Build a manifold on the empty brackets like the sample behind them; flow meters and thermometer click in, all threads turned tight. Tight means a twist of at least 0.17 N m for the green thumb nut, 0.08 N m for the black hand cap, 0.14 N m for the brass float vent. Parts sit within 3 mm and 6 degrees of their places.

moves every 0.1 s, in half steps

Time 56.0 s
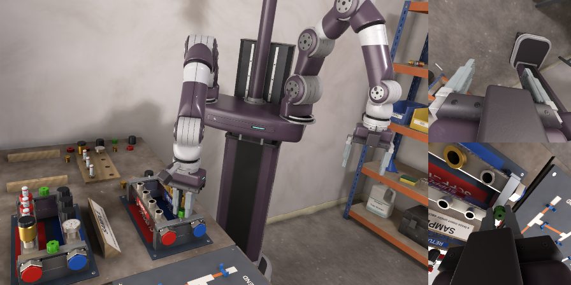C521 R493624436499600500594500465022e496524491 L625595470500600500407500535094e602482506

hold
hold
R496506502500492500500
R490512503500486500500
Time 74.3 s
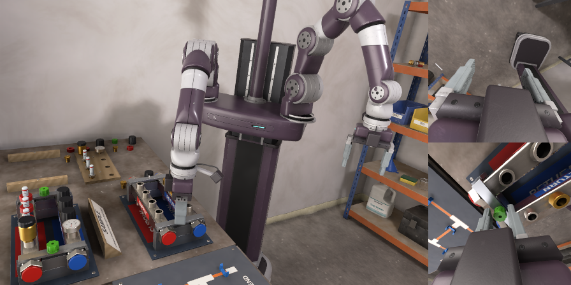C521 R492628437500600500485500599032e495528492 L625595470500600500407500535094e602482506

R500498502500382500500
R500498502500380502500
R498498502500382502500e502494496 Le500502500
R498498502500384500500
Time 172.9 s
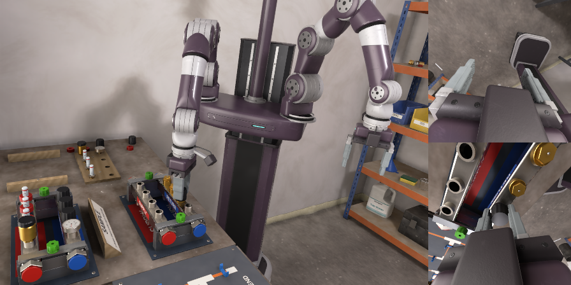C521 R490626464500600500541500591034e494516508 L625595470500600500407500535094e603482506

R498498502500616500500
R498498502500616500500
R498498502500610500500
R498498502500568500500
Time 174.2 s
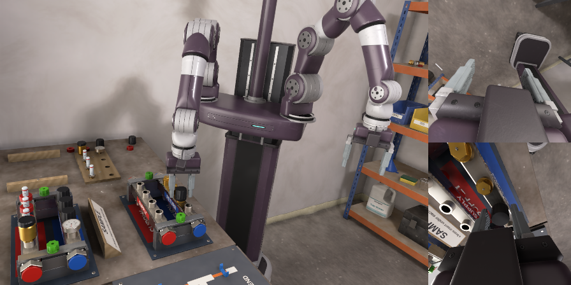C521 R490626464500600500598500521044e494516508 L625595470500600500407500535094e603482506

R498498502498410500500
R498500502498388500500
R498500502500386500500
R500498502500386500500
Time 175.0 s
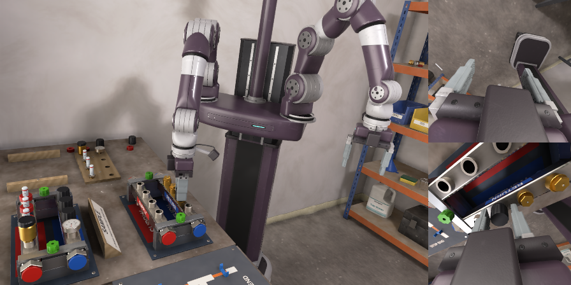C521 R490626464500600500473500596044e494516508 L625595470500600500407500535094e603482506

R500498502500386500500
R500498502500386500500
R498498502500384500500
R498498502500384500500
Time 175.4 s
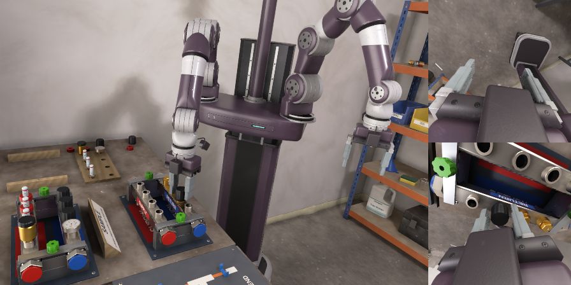C521 R490626464500600500409500541044e494516508 L625595470500600500407500535094e603482506

R498498502500386500500
R500498502500388502500
R500498502500388502500
R498498502500386500500
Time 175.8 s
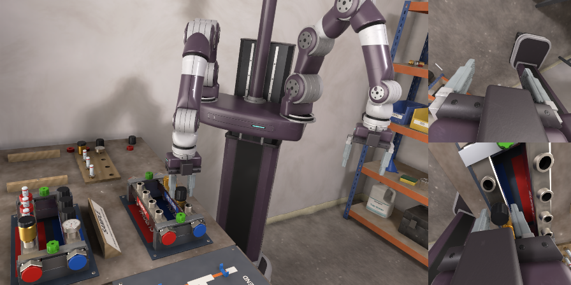C521 R490626464499600500410500457044e494516508 L625595470500600500407500535094e603482506

R498498502500384500500
R498498502500386500500
R500498504500386500500
R500498504500386500500
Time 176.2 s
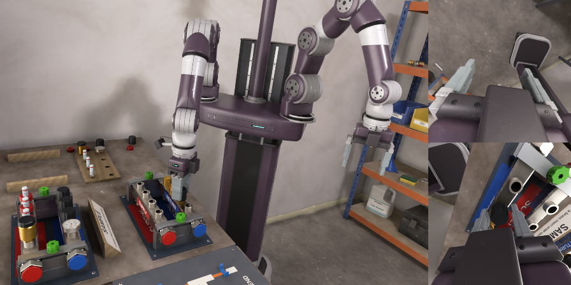C521 R490626464499600501475500403044e494516508 L625595470500600500407500536094e603482506

R498498502500386500500
R498498502500386500500
R498500502500386500500
R498500502500384500500
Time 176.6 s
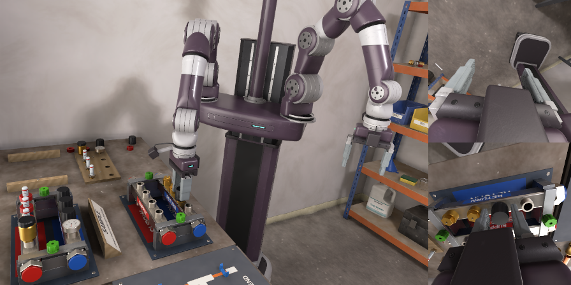C521 R490626464499600500558501418044e494515508 L625595470500600500407500535094e603482506

R500498502500392498500
R500498504500424498500
R498498504498456500487
R498498502498482500500
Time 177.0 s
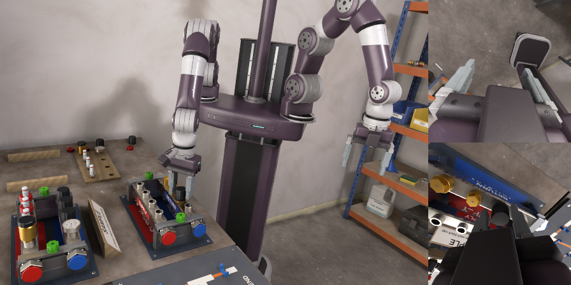C521 R490626464500600500594500465044e494515508 L625595470500600500407500535094e603482506

R500498502500496500500
hold
R498498502500508500500
R498498502500550500496
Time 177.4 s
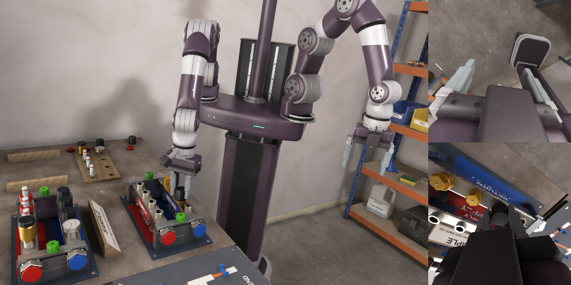C521 R490626464500600500594500465034e494515508 L625595470500600500407500535094e603482506

R498498502500594500500
R498498502500612500500
R498498502500616500500
R496498502500618500500
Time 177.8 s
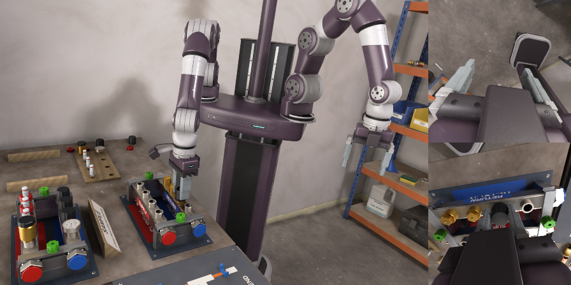C521 R490626464500600500541500409034e494515507 L625595470500600500407500535094e603482506

R496498502500616500500
R496498502500616500500
R496498502500616500500
R496498502500616500500
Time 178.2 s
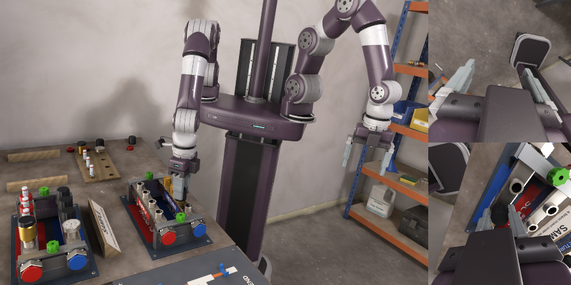C521 R490626464500600500456500410034e494515507 L625595470500600500406500535094e603482506

R498498502500616500500
R498498502500616500500
R498498502498618500500
R498498504498616500500
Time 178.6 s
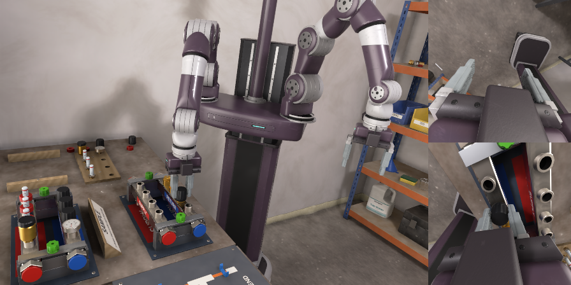C521 R490626464500600500402500478034e494515507 L625595470500600500407500535094e603482506

R498498504500616500500
R498498504500618500500
R498498504500616500500
R498498502500616500500
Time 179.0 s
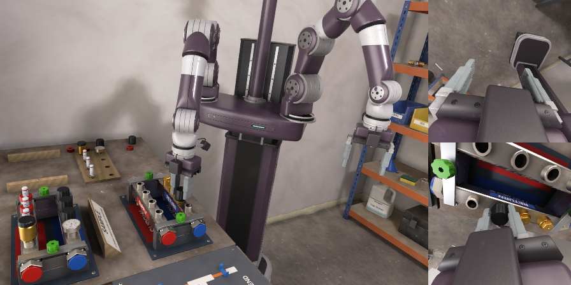C521 R490626464500600500422500562034e494515507 L625595470500600500407500535094e603482506

R498498502500616500500
R498498502498618500500
R498498502500616500500
R498498502500614500500
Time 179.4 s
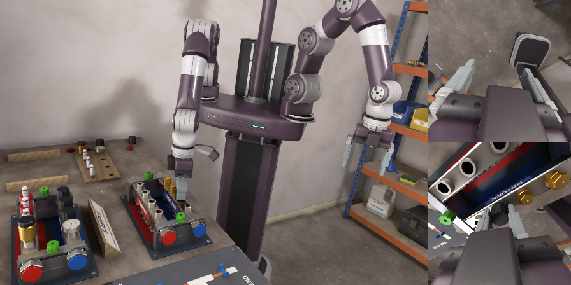C521 R490626464500600500498500600034e494515507 L625595470500600500407500535094e603482506

R498498502498616500500
R498498502500618500500
R498498502500616500500
R498498502498616500500
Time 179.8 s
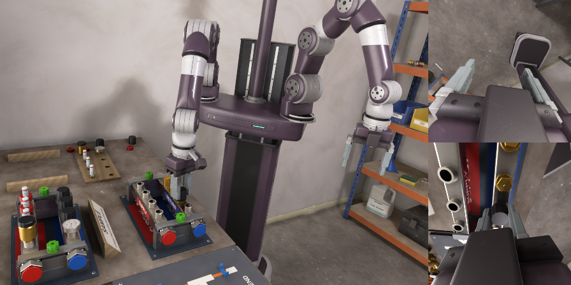C521 R490627464500600500576500565034e494515507 L625595470500600500407500535094e603482506

R498498502500608500500
R498498502500568500500
hold
R498498502500504500500
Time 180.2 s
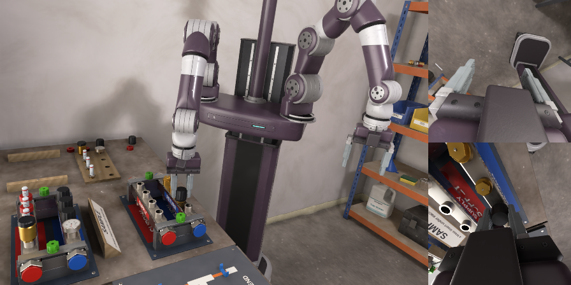C521 R490627464500600500598500518034e494515506 L625595470500600500407500535094e603482506

hold
hold
R498498502500500500510
hold
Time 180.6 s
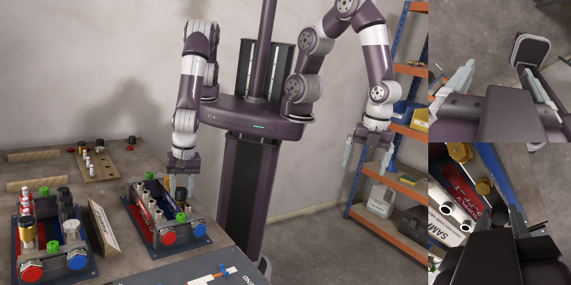C521 R490626464500600500598500518044e494515506 L625595470500600500407500535094e603482506

hold
hold
R498498504498492500500
R498498504498452500500
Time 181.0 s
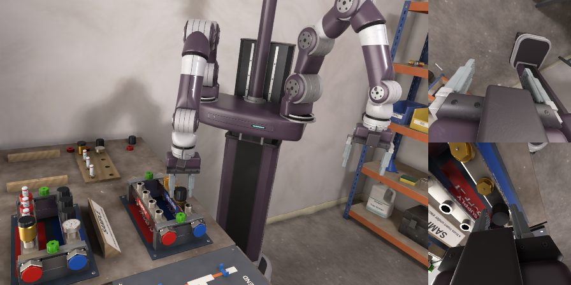C521 R490626464500600500597500525044e494514507 L625595470500600500407500535094e603482506

R500500502500408500500
R500500502500390500500
R498498502500388500500
R498498502500386500500
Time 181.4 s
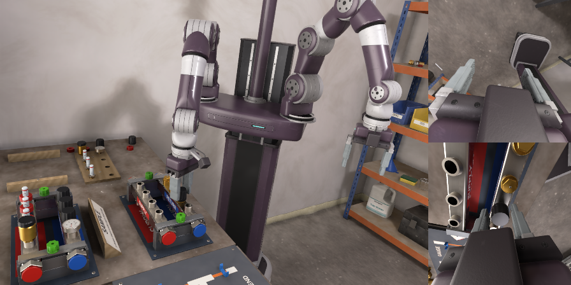C521 R490627464500600500547500588044e494514506 L625595470500600500407500535094e603482506

R500498502500384500500
R500498502500386500500
R498498502500386500500
R498498502500386500500
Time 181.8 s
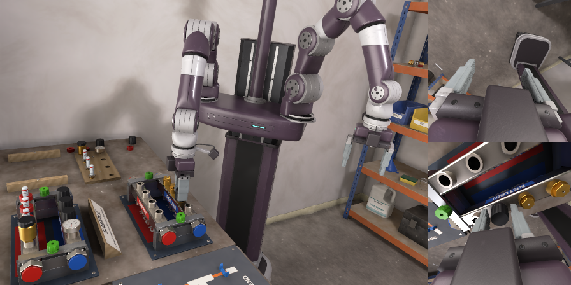C521 R490627464500600500463500593044e494514506 L625595470500600500407500535094e603482506

R498498502500386500500
R498498502500388500500
R500498502500386500500
R500498502500384500500
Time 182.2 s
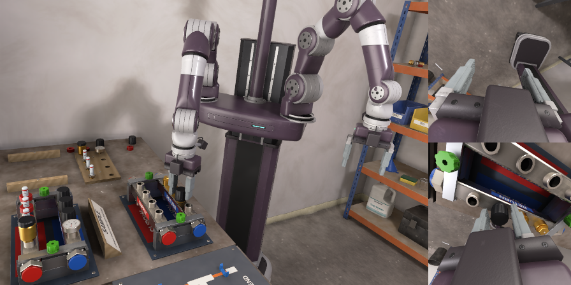C521 R490626464500600500405500533044e494514506 L625595470500600500407500535094e603482506

R498500502500390500500
R498500504500422500500
R498498502500458500487
R500498502500482500500
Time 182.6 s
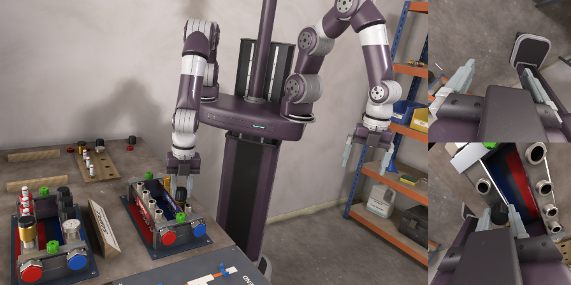C521 R490627464500600500402500482034e494514506 L625595470500600500406500535094e603482506

R498498502
hold
R498498502498508500496
R498498502498542500500
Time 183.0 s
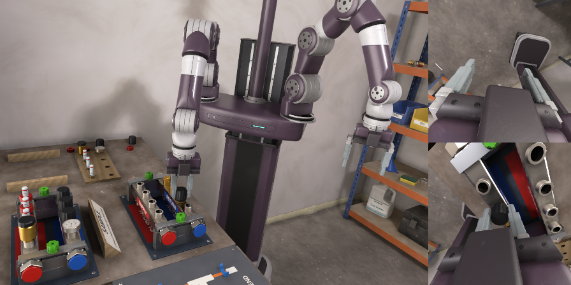C521 R490627464500600500401500488034e494514506 L625595470500600500407500535094e603482506

R498498502500580500500
R498498502500596500500
R498498502500600500500
R498498502500600500500
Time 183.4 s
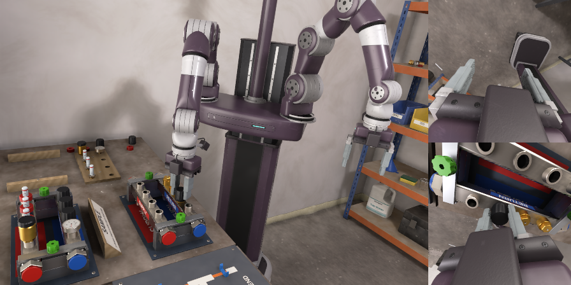C521 R490627464500600500418500557034e494514506 L625595470500600500407500535094e603482506

R496498502500600500500
R496498502500600500500
R496498502500600500500
R496498502500600500500
